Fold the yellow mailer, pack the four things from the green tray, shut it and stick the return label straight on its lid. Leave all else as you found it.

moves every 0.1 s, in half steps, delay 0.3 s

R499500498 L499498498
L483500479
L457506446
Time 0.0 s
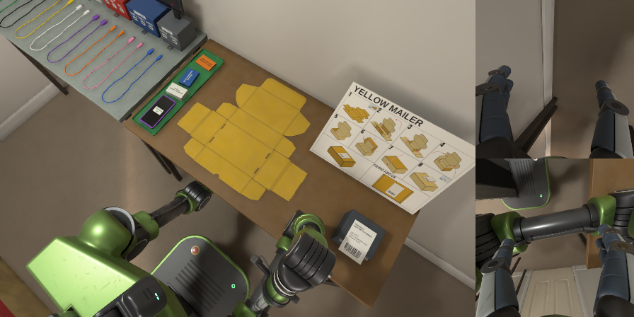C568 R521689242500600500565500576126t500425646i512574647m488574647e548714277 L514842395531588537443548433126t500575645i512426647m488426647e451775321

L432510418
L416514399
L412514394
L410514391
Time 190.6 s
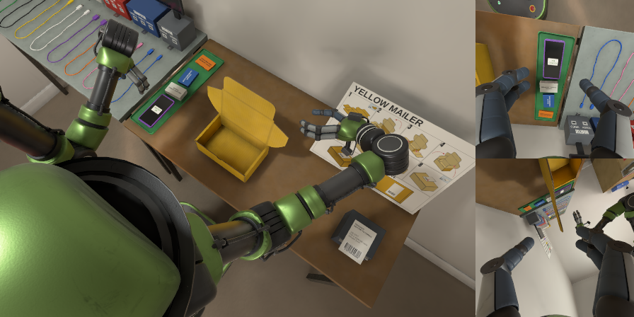C568 R552666352418535546443466425066t500458645i512541647m488541646e512649272 L409682400500600500418500558078t500548646i512453647m488453646e388658318

hold
hold
hold
hold
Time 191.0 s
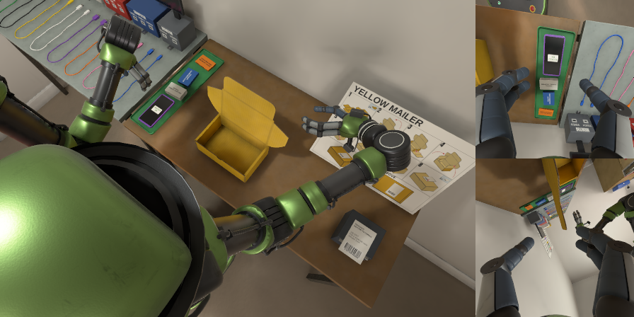C568 R552665352419535546443466425066t500458645i512541647m488541646e512649272 L409681400500600500418500558078t500548646i512453647m488453646e388658319

hold
hold
hold
hold
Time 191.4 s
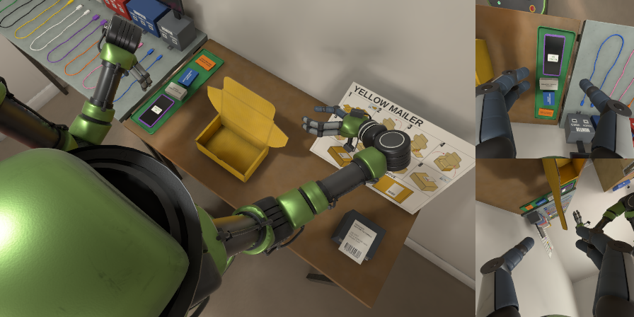C568 R553666353419535546443466425066t500458645i512541647m488541646e513649273 L410682401500600500418500558078t500548646i512453647m488453646e388658319

hold
hold
R498502499 L498502499
R499510498e502510501 L499510498e499512502
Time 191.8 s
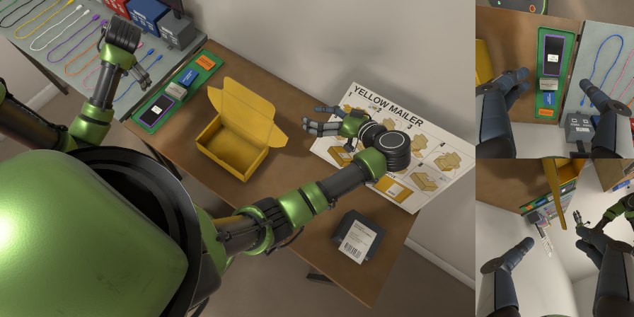C568 R553666353419535546443466425066t500458645i512541647m488541646e512649273 L410682401500600500418500558078t500548646i512453647m488453646e388658319

R497524497e502526501 L497524497e501526502
R497540497e502542501 L499542498e501542502
R498556499e500552500 L498558499e500552500
R498566499e502556501 L498568499e499556498
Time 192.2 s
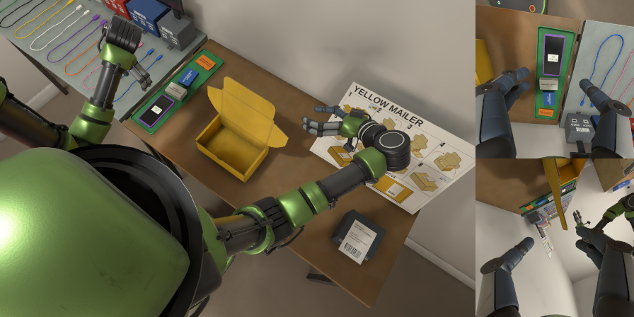C568 R553667353419535546443466425066t500458645i512541647m488541646e512650272 L410683401500600500418500558078t500548646i512453647m488453646e388660319

R498566499e502556501 L498566499e499558498
R498560499e502556501 L499560498e500556500
R499556498e502556501 L499556498e499556502
R499554498e502556501 L499554498e501556502
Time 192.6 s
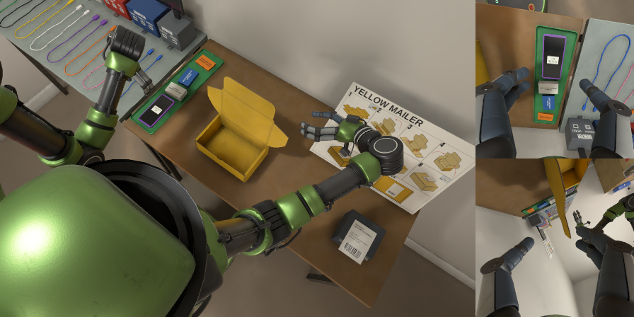C568 R553674353419535546443466425066t500458645i512541647m488541646e512656272 L410690401500600500418500558078t500548646i512453647m488453646e388666319

R499554498e502556501 L498554499e501556502
R498554499e502556501 L498556499e501556502
R498554499e502556501 L498556499e501556502
R498552499e502556501 L498554499e501556502
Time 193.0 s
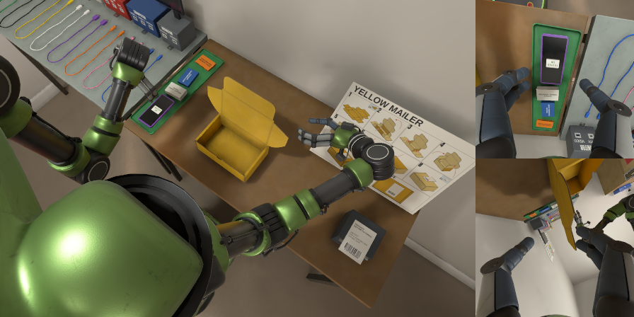C568 R553684353419535546443466425066t500458645i512541647m488541646e512665272 L410700401500600500418500558078t500548646i512453647m488453646e388675318

R498552499e502556501 L499554498e501556502
R498548499e502556501 L499550498e501556504
R498540499e501554502 L499540498e502556507
R498526499e502538501 L498526499e502540507
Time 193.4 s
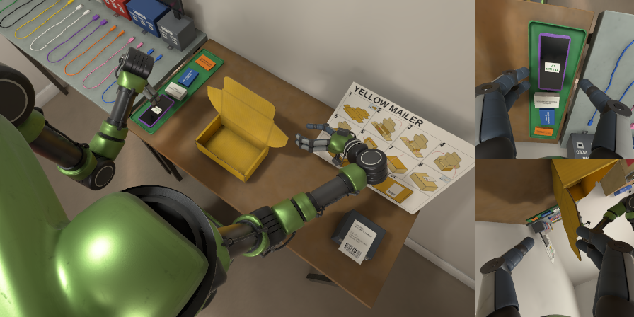C568 R553694353419535546443466425066t500458645i512541647m488541646e512677272 L410710401500600500418500558078t500548646i512453647m488453646e388686319

hold
hold
hold
R499500498
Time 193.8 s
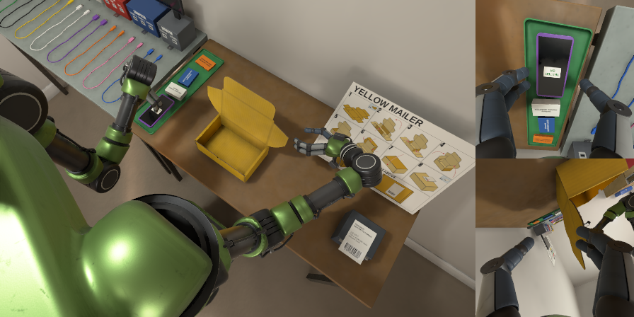C568 R553700353419535546443466425066t500458645i512541647m488541646e512684273 L410716401500600500418500558078t500548646i512453647m488453646e388693319

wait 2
L506522502m500499500
L513542506500502500500
L514560508
L512566508
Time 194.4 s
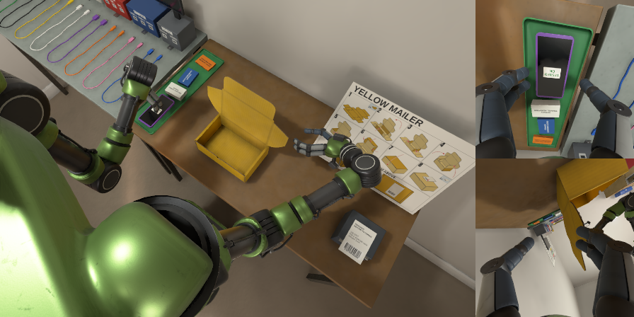C568 R553700353419535546443466425066t500458645i512541647m488541646e512684273 L410716401500600500418500558078t500548646i512453647m488453646e388693319

L509558505501502498500
L504546501
L501534498
L499528498
